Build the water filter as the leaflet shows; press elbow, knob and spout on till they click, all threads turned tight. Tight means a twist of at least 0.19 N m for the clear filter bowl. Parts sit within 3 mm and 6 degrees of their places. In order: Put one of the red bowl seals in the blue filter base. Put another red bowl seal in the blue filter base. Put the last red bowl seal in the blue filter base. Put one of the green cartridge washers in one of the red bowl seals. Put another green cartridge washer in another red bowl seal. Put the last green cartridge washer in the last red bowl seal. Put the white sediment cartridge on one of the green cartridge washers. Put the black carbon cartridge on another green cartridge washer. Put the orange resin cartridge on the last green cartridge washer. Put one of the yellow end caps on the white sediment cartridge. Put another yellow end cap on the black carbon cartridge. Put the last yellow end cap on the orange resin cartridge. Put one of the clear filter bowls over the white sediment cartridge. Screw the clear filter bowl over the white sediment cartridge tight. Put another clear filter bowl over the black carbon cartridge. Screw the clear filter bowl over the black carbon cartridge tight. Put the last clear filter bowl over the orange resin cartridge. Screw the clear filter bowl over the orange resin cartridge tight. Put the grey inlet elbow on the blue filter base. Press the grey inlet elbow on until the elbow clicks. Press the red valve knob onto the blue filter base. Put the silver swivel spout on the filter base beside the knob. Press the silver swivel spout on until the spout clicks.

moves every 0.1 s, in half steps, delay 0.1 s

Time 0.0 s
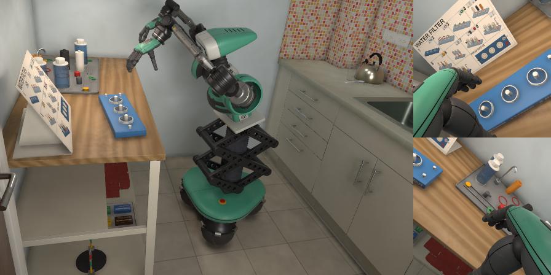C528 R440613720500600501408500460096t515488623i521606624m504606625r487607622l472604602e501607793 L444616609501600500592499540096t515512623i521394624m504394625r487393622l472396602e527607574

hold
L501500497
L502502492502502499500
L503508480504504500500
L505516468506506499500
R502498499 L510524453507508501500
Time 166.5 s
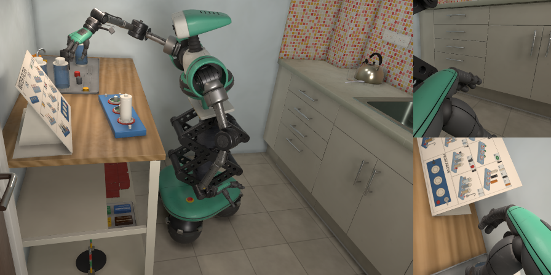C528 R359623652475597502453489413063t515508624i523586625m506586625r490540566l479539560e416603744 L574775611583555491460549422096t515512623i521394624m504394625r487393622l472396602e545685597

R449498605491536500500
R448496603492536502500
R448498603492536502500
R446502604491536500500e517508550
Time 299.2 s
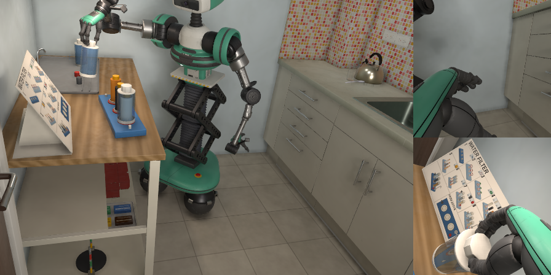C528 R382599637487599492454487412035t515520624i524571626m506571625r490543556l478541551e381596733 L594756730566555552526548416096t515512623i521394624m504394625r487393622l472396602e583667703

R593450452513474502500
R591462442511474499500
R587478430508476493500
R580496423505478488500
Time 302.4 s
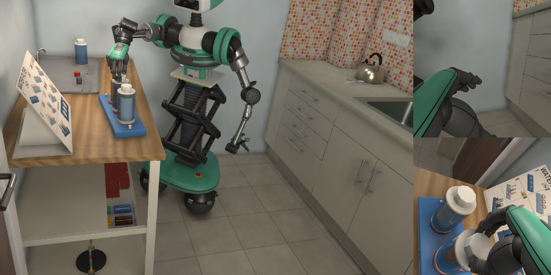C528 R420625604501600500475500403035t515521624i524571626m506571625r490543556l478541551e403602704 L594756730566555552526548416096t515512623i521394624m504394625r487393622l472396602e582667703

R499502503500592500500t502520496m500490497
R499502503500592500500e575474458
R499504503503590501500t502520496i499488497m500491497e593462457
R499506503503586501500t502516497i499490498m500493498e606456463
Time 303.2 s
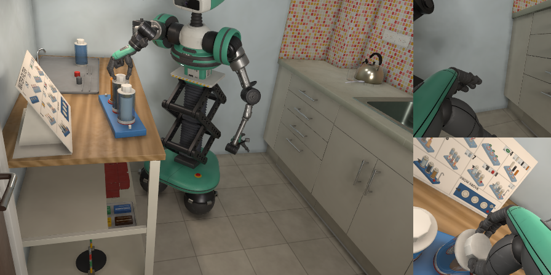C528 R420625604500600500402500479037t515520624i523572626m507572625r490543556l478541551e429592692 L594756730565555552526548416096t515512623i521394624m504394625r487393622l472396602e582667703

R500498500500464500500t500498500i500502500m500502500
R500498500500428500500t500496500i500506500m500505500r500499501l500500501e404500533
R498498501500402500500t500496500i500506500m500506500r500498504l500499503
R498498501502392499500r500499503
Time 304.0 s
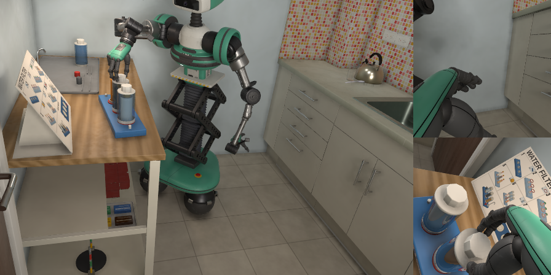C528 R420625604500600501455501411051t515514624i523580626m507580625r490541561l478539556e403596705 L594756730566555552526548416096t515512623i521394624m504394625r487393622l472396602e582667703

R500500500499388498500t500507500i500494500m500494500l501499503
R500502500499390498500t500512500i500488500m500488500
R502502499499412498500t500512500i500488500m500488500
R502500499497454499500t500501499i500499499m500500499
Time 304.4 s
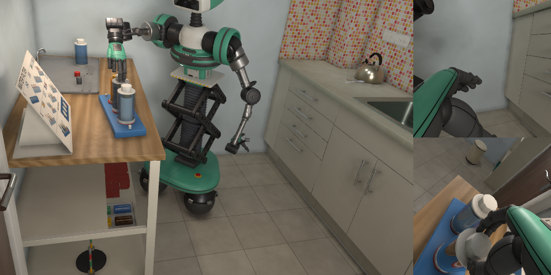C528 R420625605500600501540501408040t515519625i524575626m507575626r490541566l479539560e403601704 L594756730566555552526548416096t515512623i521394624m504394625r487393622l472396602e582667703

R501500502498486501500t500508498i499498498m500499498r500500498l500500498
Rt501516496i499496498m500497497r500500497
Rt501517496i499493499m500494498l501500497
Rt501517496i499490498m500491498r500500497l501501497
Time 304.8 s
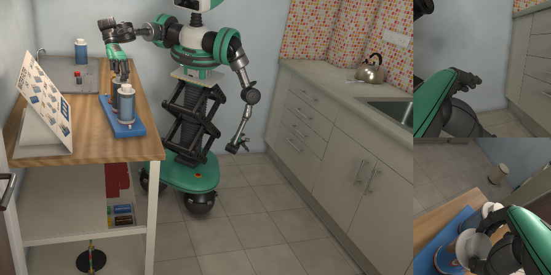C528 R420625604501600499558499418037t515521624i524573625m506574625r490541564l479539558e406600702 L594756730566555552526548416096t515512623i521394624m504394625r487393622l472396602e582667703

Rm500490498r500500497
Rl500500498
Rr500500497l500500498
hold
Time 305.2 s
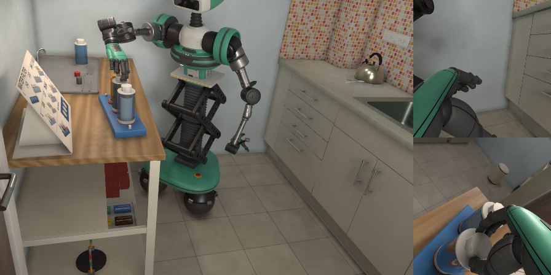C528 R420625604500600499558499418036t515521624i524572625m507573625r490540561l479540555e406600702 L594756730566555552526548416096t515512623i521394624m504394625r487393622l472396602e582667703

Rt502518496m499492498r500500497l500501498
hold
hold
R502496499500542500500r499501499l500501498
R502496499500584500500e456496532
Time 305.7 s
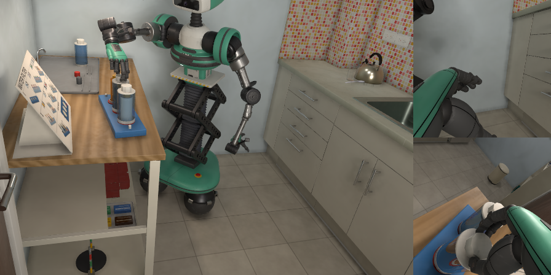C528 R420625604500600500556499417036t515521624i524572625m506573625r491540558l479540553e406600702 L594756730566555552526548416096t515512623i521394624m504394625r487393622l472396602e582667703

R502496499499606498500
R502496499499608498500i499492499r500501499
R503496498499610498500
R503496496500610500500e536466475
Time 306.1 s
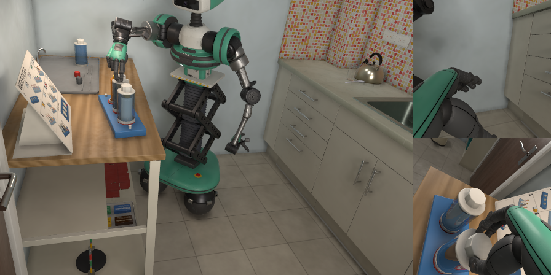C528 R420625604500600500488500401036t515521624i524572625m506572625r490542557l478541551e400599707 L594756730566555552526548416096t515512623i521394624m504394625r487393622l472396602e582667703

R501496497500610500500
R501496497500610500500
R499496498500610500500
R499496498500604500500t502514497i499494499m500494498r500501499
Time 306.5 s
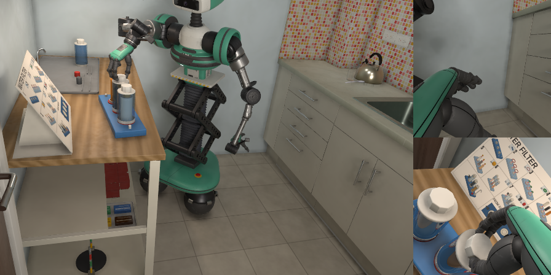C528 R420625604501600500424500435036t514521624i524572625m506572625r490542556l478541551e409594701 L594756730566555552526548416096t515512623i521394624m504394625r487393622l472396602e583667703

R500496500500568500500t501505500i500498500m500498500r500501500
Rt501500500i500501500m500501500r500499500
Rt502499500i500502500m500501500r500499500
R498498501503492501500t502499500i500502500m500502500e496490505
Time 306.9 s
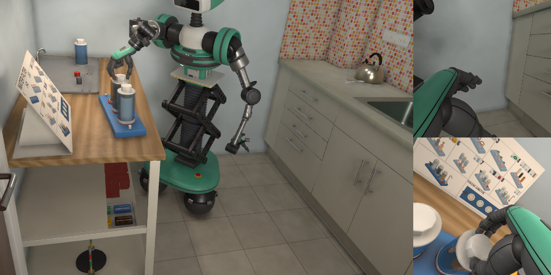C528 R420625604500600499405500469038t512519624i524572626m506573626r490542556l478541551e424592694 L594756730566555552526548416096t515512623i521394624m504394625r487393622l472396602e583667703

R500500500503458501500t501498500i500503500m500502500
R500500500500420500500t501495500i500506500m500505500r500500502l500499501
R499500503500398500500r500499504l501498503
R498498505500392500500t501497500l500499505
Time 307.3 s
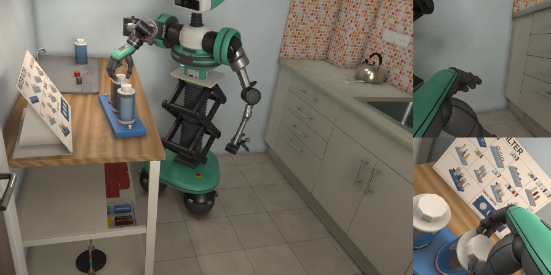C528 R420625603500600500421500438046t514516624i524577626m506577625r490541557l478541551e416592697 L594756730565555552526549416096t515512623i521394624m504394625r487393622l472396602e582667703

R502500503502390499500m501501500r500499506l500499504e432524543
R501500502502390499500
R501500502500390500500r500500504l500500502
R497500502499392498500t500504500i500497500m500497500r500500503l501500504
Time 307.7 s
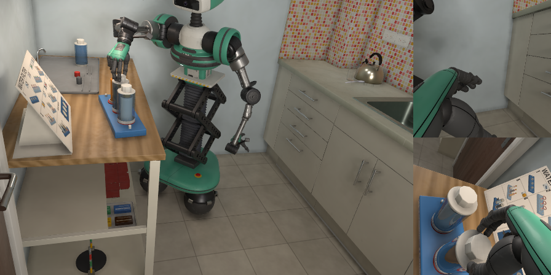C528 R420625604500600501485501401050t515514624i524579626m506579625r490540563l478539556e402596706 L594756730566555552526548416096t515512623i521394624m504394625r487393622l472396602e582667703

R497502502499392498500t500509500i500491500m500491500
R498502501499398498500t500512500i500488500m500488500
R503502501499434498500t500502500i500499500m500499500
R501502502500472500500t500506499i500498499m500498499r500500499l500500499
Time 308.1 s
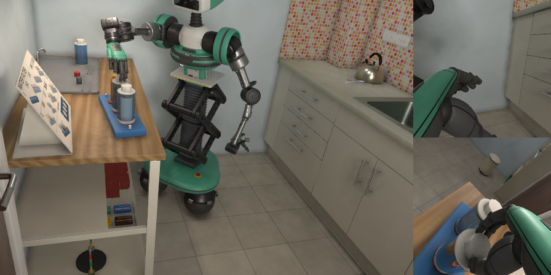C528 R420624604501600500553499415037t515520625i524572626m506572626r490540566l479539560e404600704 L594756730566555552526548416096t515512623i521394624m504394625r487393622l472396602e582667703

Rt501514497i499496499m500496498r500500497l500500497
Rt501518496i499492498m500492497
Rr500500497l501500497
Rt501518496i499489498m500489497r500500497l501501498
Rr500500497l501501498
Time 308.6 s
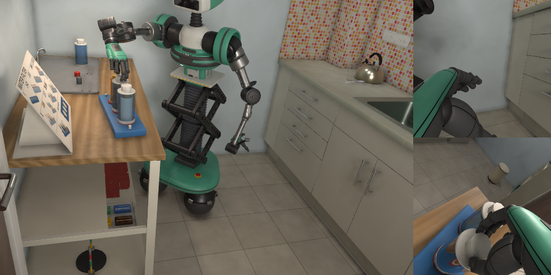C528 R420625604500600500557500418036t515522624i524573625m506573625r490540563l479539557e407600702 L594756730566555552526548416096t515512623i521394624m504394625r487393622l472396602e582667703

Rr500500497l500500498
R500500500500508500500r500500497l500500498
R500498500500542500500e469500522
R502498499500580500500i499491498m499491497r500501498l500501498
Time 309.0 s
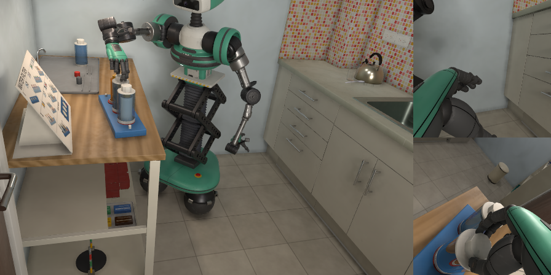C528 R420625604500600500556500417036t515521624i524572625m507572625r491540559l479540554e406600702 L594756730566555552526548416096t515512623i521394624m504394625r487393622l472396602e582667703

R502498499499602498500
R502498499499608498500
R501498497499610498500t503519496r499501499l500501499
R501496497500610500500e535464480
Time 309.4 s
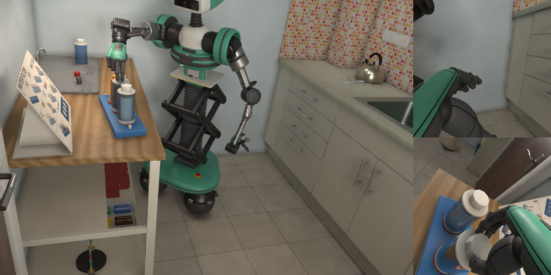C528 R420625604500600500497500400036t514521624i524572625m506572625r491541558l479541552e400598707 L594756730566555552526548416096t515512623i521394624m504394625r487393622l472396602e583667703

R501496497500610500500
R501496497500610500500r500501499
R499498498500610500500
R499498498500604500500t502515497i499494499m500493498
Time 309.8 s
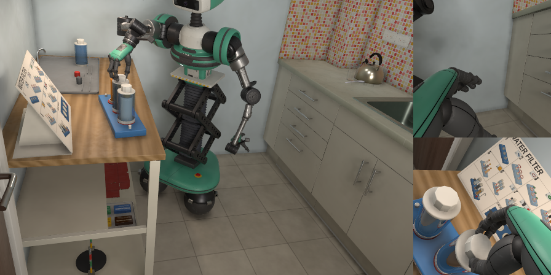C528 R420625604501600500430501429036t514521624i524571625m506572625r490542557l478542551e410593701 L594756730566555552526548416096t515512623i521394624m504394625r487393622l472396602e583667703

R500498500500568500500t501505499i500498499m500498499
R500500500t501500500i500501500m500501500r500499501
Rt501499500i500501500m500501500
R501500502500492500500t501498500i500502500m500502500
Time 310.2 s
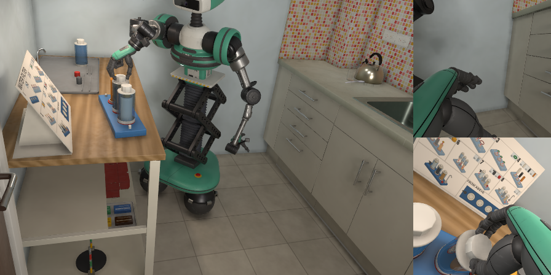C528 R420625604500600500405500470037t513520624i524572625m506573625r490542556l478542551e425591694 L594756730565555552526548416096t515512623i521394624m504394625r487393622l472396602e582667703

R502500499500458500500t501498500i500503500m500503500e444498523
R500500500501420502500t501495500i500506500m500505500r500500501l500499501
R499500503502396499500t501496500m500505500r500499504l500498504
R500500504502390499500i500504500m500503500l500499503
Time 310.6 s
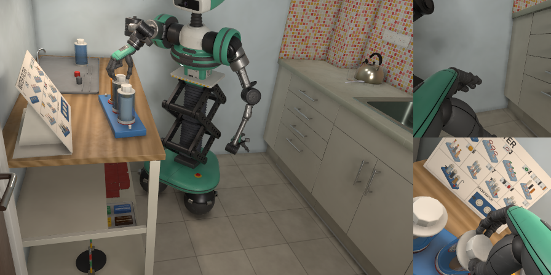C528 R420625603500600500416500446044t514517624i524575625m506576625r490541557l478541552e416591697 L594756730565555552526549416096t515512623i521394624m504394625r487393622l472396602e583667703

R501498502500390500500r500500506l501499506e430522547
R501500502500392500500t501500500r500500505
R501498502499392498500r500501503
R499502503499392498500t501504500i500497500m500497500r500500502l500499502
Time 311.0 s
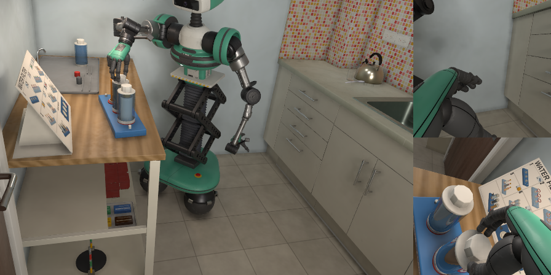C528 R420625604499600501475500403050t514514624i524579625m506579625r490540564l479540558e402596706 L594756730566555552526548416096t515512623i521394624m504394625r487393622l472396602e583667703

R497500502499392498500t500509500i500492500m500492500
R498502501500398500500t500512500i500488500m500488500l500500501
R502500499499432498500t500502500i500499500m500499500
R503502501t500507499i499497500m500498499r500500499l500501499
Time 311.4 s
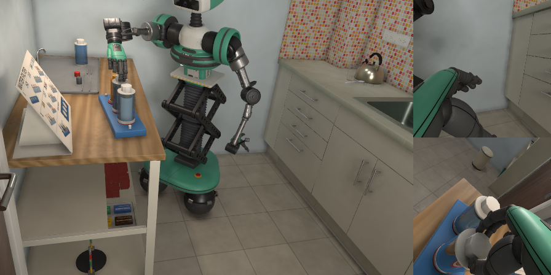C528 R420625604500600500546500411038t515520625i524574626m506573626r490540566l479539560e404600704 L594756730566555552526548416096t515512623i521394624m504394625r487393622l472396602e583667703

Rt501515497i499496499m500496498r500500497l501500497
Rt501519495i499493498m500493497l501500497
Rt502517496i499492498r500500497
Rt502518496i499489498m500490498r500500497l500500498
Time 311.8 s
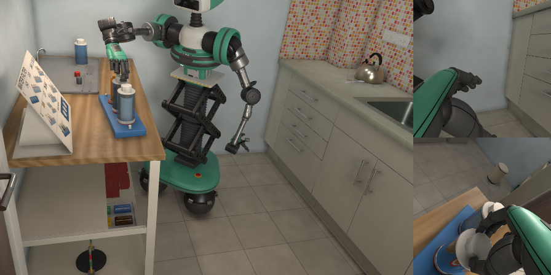C528 R420625604501600500557499418036t515522624i524573625m506573625r490540563l479539557e406600702 L594756730566555552526548416096t515512623i521394624m504394625r487393622l472396602e583667703

Ri499490498m500490498l500500498
R500500500500522500500r500500497l500500498
R500498500500562500500r500500497l500501498e460496532
R501498502500594500500
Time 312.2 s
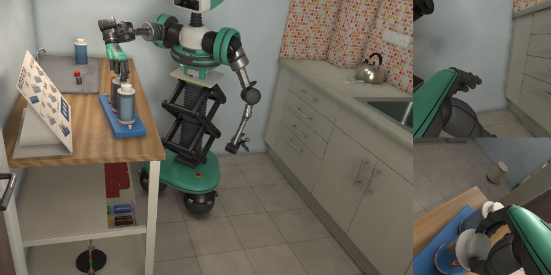C528 R420625604501600500553500415036t515521624i524572625m506572625r491540560l479539555e405600703 L594756730566555552526548416096t515512623i521394624m504394625r487393622l472396602e583667703

R501498502500608500500t502519495r500501498l500501498
R503498501499610498500
R503498501499610498500
R503498501500608500500t502519496r499501499l500501498e545466470
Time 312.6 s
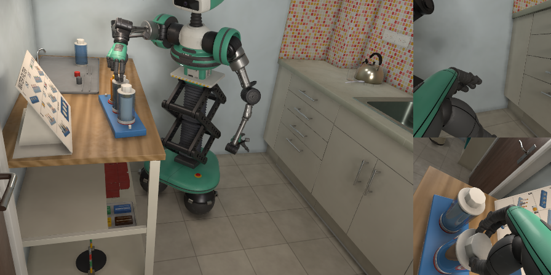C528 R420625604500600500496500400036t515522624i524572625m506573625r491541558l479540553e400597707 L594756730566555552526548416096t515512623i521394624m504394625r487393622l472396602e583667703

R503498501500610500500
R503498501500610500500
R502498503500610500500t503518496r500501499
R502498503503588501500t501509498i499495499m500495498
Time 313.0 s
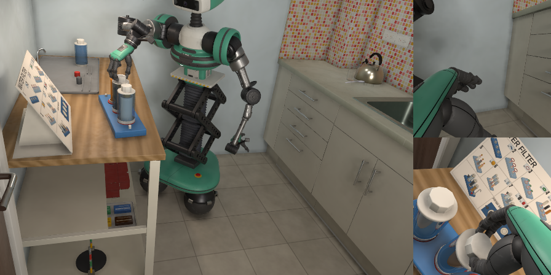C528 R420625604501600499423500436036t514522624i524572625m506573625r490542557l478542551e411592700 L594756730565555552526548416096t515512623i521394624m504394625r487393622l472396602e583667703

R503500505503548501500t499500500i500499500m500499500r500500501
Rt499499500i500501500m500501500r500499501
R502500503500500500500t500498500i500501500m500501500
R502500503502474499500t500498500i500502500m500502500
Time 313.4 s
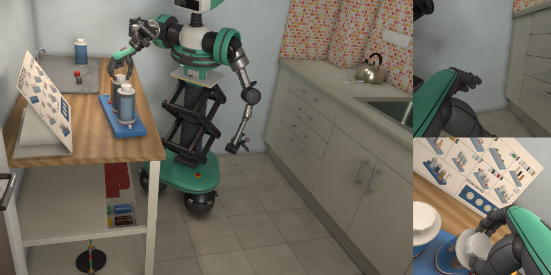C528 R420625604500600499404500471038t514521624i525574625m506575626r490542557l478542551e424591694 L594756730566555552526549416096t515512623i521394624m504394625r487393622l472396602e583667703

R501500502502436499500t500497500i500502500m500502500e423498534
R498498501502406499500t500494500i499505500m500505500r500500502l501498502
R498498501500394500500m500505500r500498503l500498505
R498500501500392500500i499502500m500502500r500499506l500499504
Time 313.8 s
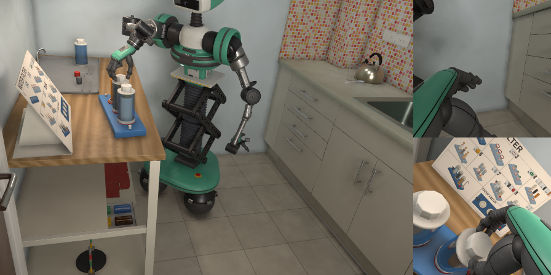C528 R420626604500600500416500446043t514518624i525577625m506577626r490541557l478541551e413591699 L594756730566555552526548416096t515512623i521394624m504394625r487393622l472396602e582667703

R500498500500392500500r500499504l500501504
R499498498500392500500r500500503l501500504e461524529
R497500499499392498500t501500500r500500502l501499504
R496500500499392498500t501506500i500495500m501494500r500500503
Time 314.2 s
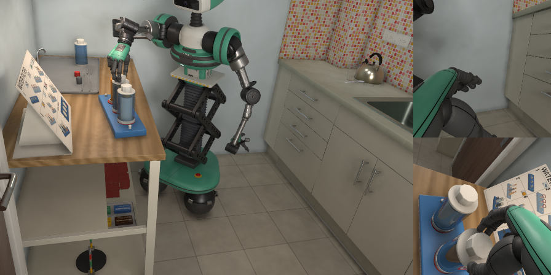C528 R421626605499600501483501401051t514514624i524580625m506580626r490540563l478540557e401596707 L594756730566555552526548416096t515512623i521394624m504394625r487393622l472396602e582667703

R497500499500392500500t500512500i500489500m501489500
R501500497500414500500t500512500i500488500m500488500
R502502499499454498500t500501500i500500499m500499499
R501502502t501507498i500500499m500499498r500501499l500500499
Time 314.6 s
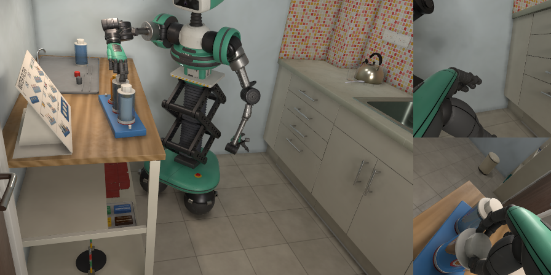C528 R420625604500600500546500411038t515521624i524574626m507574626r490540565l479539559e405600703 L594756730566555552526548416096t515512623i521394624m504394625r487393622l472396602e582667703

R499502503500498500500t501515496i499498498m500497497r500500497l500500497
Rt502517496i499494499m500494498l501500497
Rt501517497i499490499m500490498r500500497
Rr500500497l501501498
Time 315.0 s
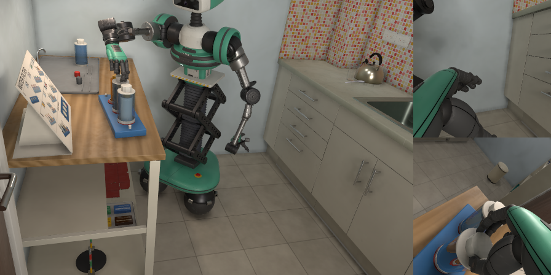C528 R420625605500600500556499417037t515522624i524574625m506574625r490540564l479539558e406600703 L594756730566555552526548416096t515512623i521394624m504394625r487393622l472396602e582667703

R502498499500508500500l500500498
R502498499500542500500t502517496r500500497l500500498
R502498499500580500500t502518496i499493499m500492498r500500497l500500498e459490533
R502498499500604500500
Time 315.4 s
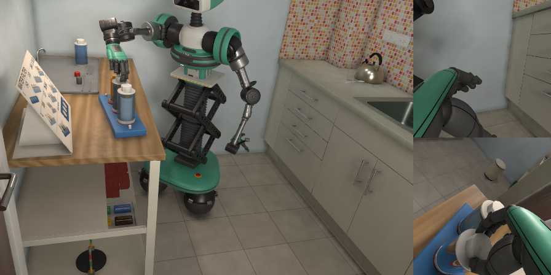C528 R420625604500600500548500412036t514521624i524572625m506572625r490540560l479539555e404600704 L594756730566555552526548416096t515512623i521394624m504394625r487393622l472396602e582667703

R503498498499608498500r500501498l500501498
R503498496499610498500
R503498496499610498500
R503498496500610500500t503518496i499493498r499501499l500501499
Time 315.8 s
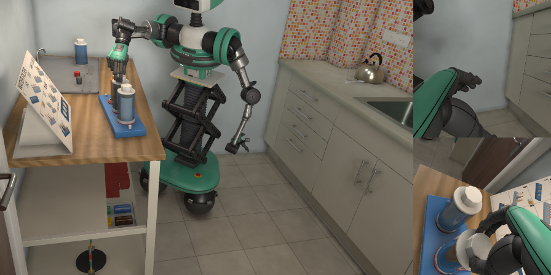C528 R420626604500600500477500403036t514521624i524572626m507573625r491540558l479540552e401595707 L594756730566555552526548416096t515512623i521394624m504394625r487393622l472396602e583667703

R503498496500610500500e581472452
R503498496500608500500
R501498497500602500500t503515497i499494499m500493498r500501499
R502498499500568500500t501506499i500498500m500497499r500501500
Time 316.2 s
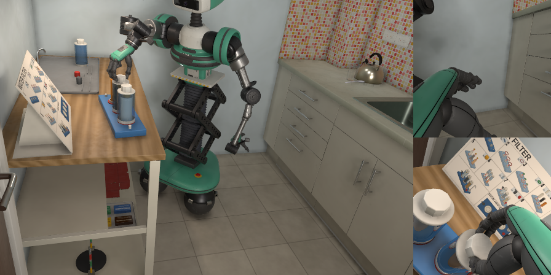C528 R420626604501600500422500437036t513521624i524572625m506573625r490541557l478541552e415591698 L594756730566555552526548416096t515512623i521394624m504394625r487393622l472396602e582667703

R502498499501530502500t501500500i500501500m500501500r500499500
Rt501499500i500501500m500501500r500499501
R502498499502494499500t502498500i500502500m500501500
R502500499502462499500t501498500i500503500m500502500
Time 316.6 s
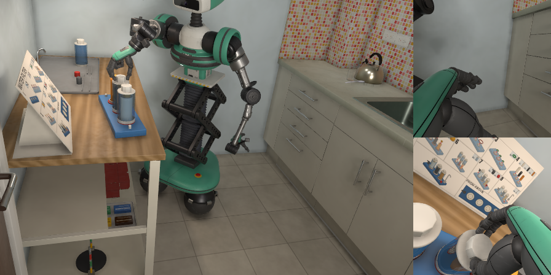C528 R420625603500600499404499471039t512519624i524573625m506574626r490541557l478541551e426590693 L594756730566555552526548416096t515512623i521394624m504394625r487393622l472396602e582667703

R502500499502426499500t501495500i500505500m500505500r500500501l500499501
R497500504500402500500i500505500m500505499r500499503l500499504e392506549
R498498505500394500500t501497500m500503500r500499506l500499503
R500498504500392500500t501499500r500500504l501498503
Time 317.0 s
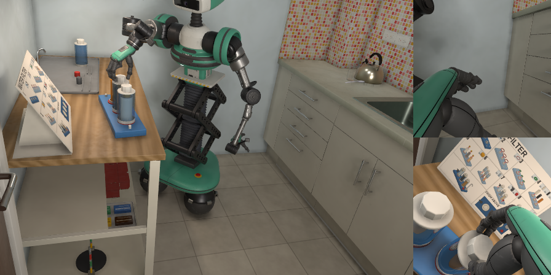C528 R420626603500600500424500435048t514515624i524578625m506579626r490540558l478540553e413591699 L594756730566555552526548416096t515512623i521394624m504394625r487393622l472396602e582667703

R502500503500392500500l501499504
R499500503501392497500t501500500m500499500r500500502
R497500502501392497500t501502500i500498500m500498500r500500504l500500504e484526509
R494500501499392498500t501508500i500493500m500492500l500500502
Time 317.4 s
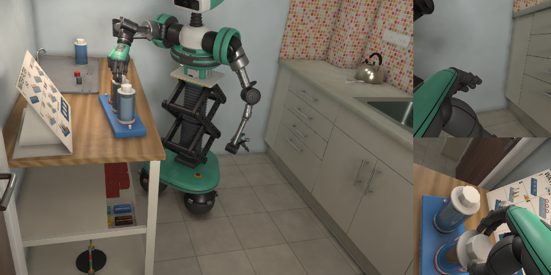C528 R421626604499600501488501401050t514514624i524579625m506580626r490540563l479539558e400597707 L594756730566555552526548416096t515512623i521394624m504394625r487393622l472396602e582667703

R496500500500394500500t500512500i500488500m500487500
R500500500499426498500t500501500i500498500m500498500
R503502501500464500500t500505499i499498499m500498498r500500499l500500499
R502502503500492500500t501513497i499496498m500496497r500500497l501500497
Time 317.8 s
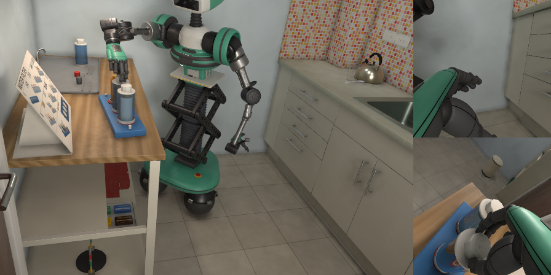C528 R420625604500600500553500415038t515519625i524573626m506572626r490540566l479539560e405599703 L594756730565555552526548416096t515512623i521394624m504394625r487393622l472396602e583667703

Rt502519496i499492499m500493498
Rm500493498r500500497
Ri499491499m500491498r500500497l501500497
Rt502517496
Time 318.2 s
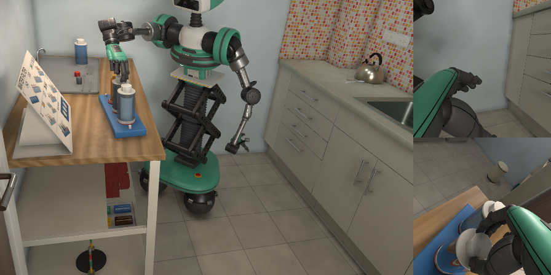C528 R420626604501600500556500417036t515522624i523573625m506573625r490540563l479539557e405599703 L594756730566555552526548416096t515512623i521394624m504394625r487393622l472396602e583667703

R500498500500516500500i499491498r500500497
R502498499500554500500t502518496r500500497l500500498
R502498499500590500500e461486533
R502496499498606501500
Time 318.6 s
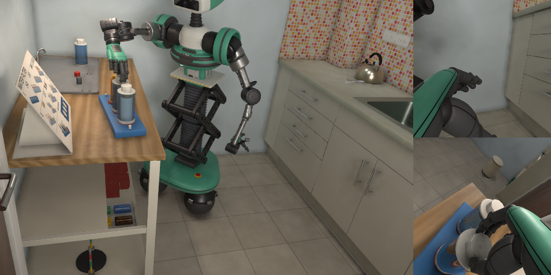C528 R420626604500600501543500410036t515521624i523572625m507573625r490540560l479539554e403600704 L594756730566555552526548416096t515512623i521394624m504394625r487393622l472396602e583667703

R503496496498608501500r500501498l500501499
R503496496499608498500
R503496496499610498500
R502496495499610498500r499501499l500501499e568468457
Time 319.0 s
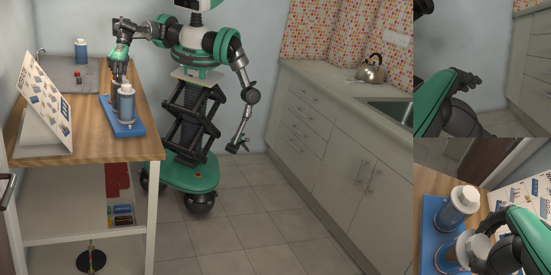C528 R420626604500600500472500404036t514521624i523572625m507573625r491540557l479540552e401595706 L594756730566555552526548416096t515512623i521394624m504394625r487393622l472396602e582667703

R500496496500610500500
R500496496500608500500
R501498497500594500500t503513498i500495499m500495499
R502498499500558500500t501503500i500499500m500499500
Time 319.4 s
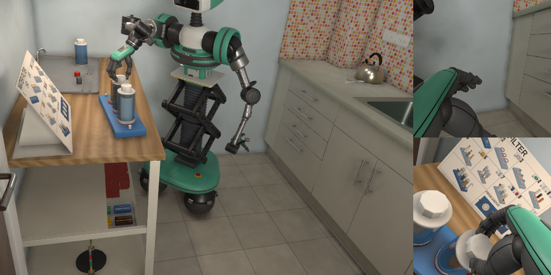C528 R420626604501600500414500449036t513520624i523571625m506572625r490541557l478541552e417590697 L594756730566555552526548416096t515512623i521394624m504394625r487393622l472396602e582667703

Rt501499500i500501500m500501500
R500500500500502500500t502499500i500502500m500501500
R500500500500486500500t502499500i500503500m500502500
R502500499502452499500t501498500i500503500m500502500
